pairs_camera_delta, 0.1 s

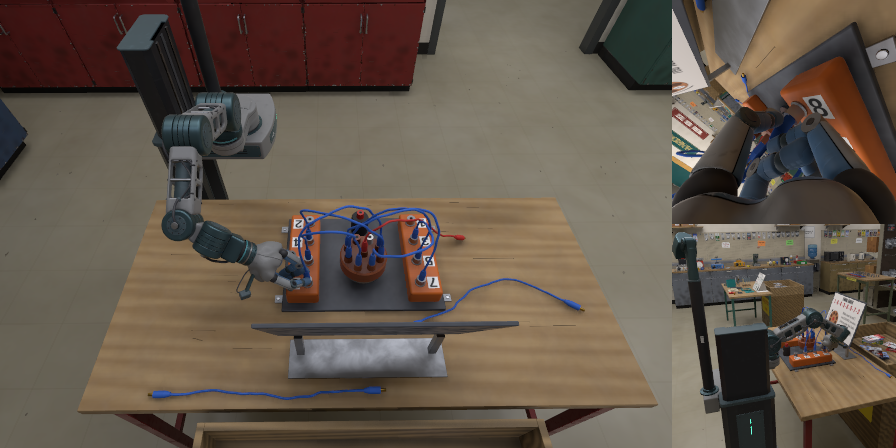R -85 138 1017, 78 39 49, -10 -69 71, 11, tips 0 -15 159, -15 0 129, 0 15 156, 23 0 97. Base. Camera 990, 0 -62 -78

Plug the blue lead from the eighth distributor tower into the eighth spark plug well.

position x=+0 y=-1 z=-1 rotation rx=+0.3 ry=-0.3 rz=+0.4 grip=-11 thumb thumb_x=+0 thumb_y=+16 thumb_z=-8 index index_x=-2 index_y=+0 index_z=-2 middle middle_x=+0 middle_y=-19 middle_z=-11 ring ring_x=+1 ring_y=+0 ring_z=+2 | base forward=+0 left=+0 turn_left=+0.0
